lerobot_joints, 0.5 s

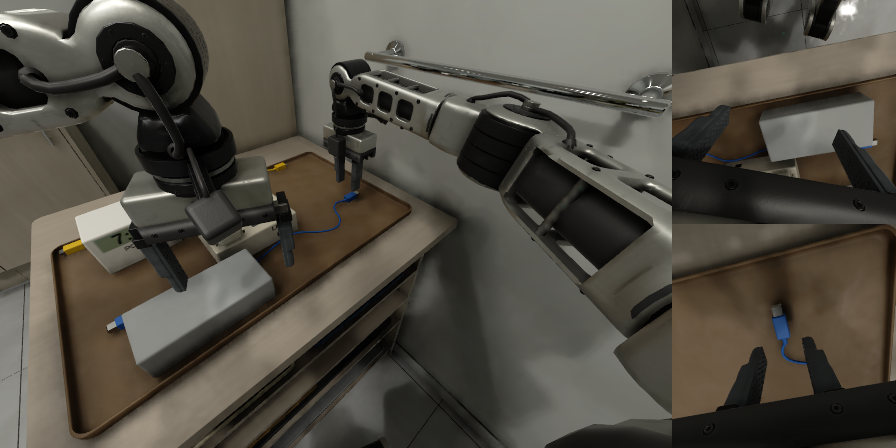R joints 88 19 -80 43 -98 95 -92, 608 -205 63, 0 0 -100, -91 -43 0, 39. L joints 103 22 -84 111 -74 96 -89, 340 28 150, 0 0 -100, 0 100 0, 110. Torso joints 284. Base. Camera 120 -25 385, 72 -22 -66, -30 -95 0
{"right_j1.pos": 87.9, "right_j2.pos": 19.2, "right_j3.pos": -80.2, "right_j4.pos": 43.3, "right_j5.pos": -98.2, "right_j6.pos": 94.9, "right_j7.pos": -91.6, "right_grip.pos": 35, "left_j1.pos": 103.3, "left_j2.pos": 21.8, "left_j3.pos": -83.9, "left_j4.pos": 111.3, "left_j5.pos": -74.4, "left_j6.pos": 95.7, "left_j7.pos": -89.1, "left_grip.pos": 100, "t1.pos": 284.2, "forward.pos": 0.0, "left.pos": 0.0, "turn_left.pos": 0.0}

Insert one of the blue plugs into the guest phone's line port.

{"right_j1.pos": 85.9, "right_j2.pos": 18.9, "right_j3.pos": -80.6, "right_j4.pos": 41.3, "right_j5.pos": -98.8, "right_j6.pos": 92.5, "right_j7.pos": -92.3, "right_grip.pos": 32, "left_j1.pos": 103.3, "left_j2.pos": 21.8, "left_j3.pos": -83.9, "left_j4.pos": 111.3, "left_j5.pos": -74.4, "left_j6.pos": 95.7, "left_j7.pos": -89.1, "left_grip.pos": 100, "t1.pos": 284.2, "forward.pos": -0.1, "left.pos": 0.0, "turn_left.pos": 0.0}
